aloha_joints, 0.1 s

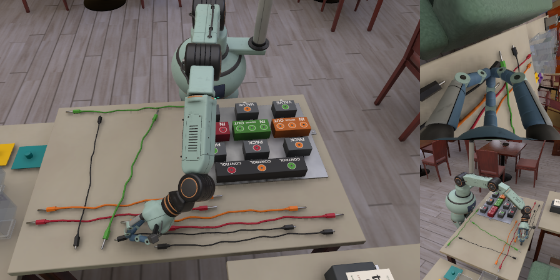R joints 1 69 48 119 -55 -13, 719 -192 41, 24 -73 -64, -72 -58 39, 0, tips 0 -6 146, 7 4 146, -8 7 147. Torso joints 283. Base. Camera 1078 28 884, -65 -1 -76, -3 100 1
[0.013, 1.200, 0.829, 2.069, -0.968, -0.222, 0.00, 0.000, -0.006, 0.146, 0.007, 0.004, 0.146, -0.008, 0.007, 0.147, 0.283, 0.000, 0.000, 0.000]

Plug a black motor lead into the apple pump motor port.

[0.013, 1.183, 0.844, 2.073, -0.971, -0.227, 0.00, 0.000, -0.001, 0.143, 0.001, 0.000, 0.142, 0.000, 0.000, 0.142, 0.283, 0.000, 0.000, 0.000]
